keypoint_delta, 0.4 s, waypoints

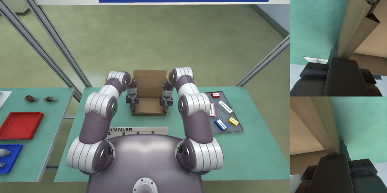R 157 865 406, -1 93 -37, 100 0 -1, 15. L -97 859 418, 0 92 -40, 100 0 -2, 14. Base. Head 0 58. Camera 889, 0 85 53, 100 0 0

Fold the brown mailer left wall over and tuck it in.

R499506501504497493495497493 L500516500496499497505499497 B500500500 E500499
